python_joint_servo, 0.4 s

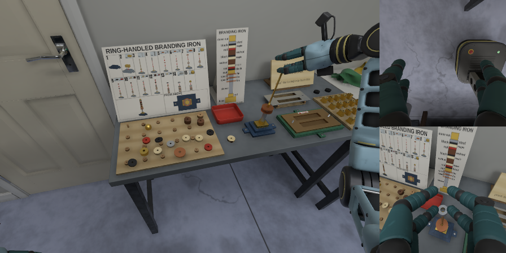R joints 37 42 16 102 60 -91 74, 572 -404 1068, 80 28 -53, 35 -94 3, 13, tips 19 -14 131, 19 14 131, -19 15 131, -19 -15 131. L joints 85 114 -105 143 -105 76 -59, 251 369 789, 0 0 -100, 0 -100 0, 112, tips 19 66 131, 19 -66 131, -19 -66 131, -19 66 131. Torso joints 599. Base. Head -12 45. Camera 132 -17 1302, 69 -15 -71, -21 -98 0
right.servo_j([0.642, 0.731, 0.288, 1.779, 1.056, -1.594, 1.287])
right.gripper.move(0.013)
right.move_thumb(0.019, -0.014, 0.131)
right.move_index(0.019, 0.014, 0.131)
right.move_middle(-0.019, 0.015, 0.131)
right.move_ring(-0.019, -0.015, 0.131)
left.servo_j([1.478, 1.988, -1.835, 2.505, -1.832, 1.335, -1.028])
left.gripper.move(0.112)
left.move_thumb(0.019, 0.066, 0.131)
left.move_index(0.019, -0.066, 0.131)
left.move_middle(-0.019, -0.066, 0.131)
left.move_ring(-0.019, 0.066, 0.131)
torso.move(0.599)
base.move(0.000, 0.000, 0.000)
head.move(-0.208, 0.784)

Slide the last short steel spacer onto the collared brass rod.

right.servo_j([0.536, 0.695, 0.330, 1.810, 1.041, -1.544, 1.251])
right.move_index(0.019, 0.015, 0.131)
right.move_middle(-0.019, 0.006, 0.127)
right.move_ring(-0.019, -0.007, 0.128)
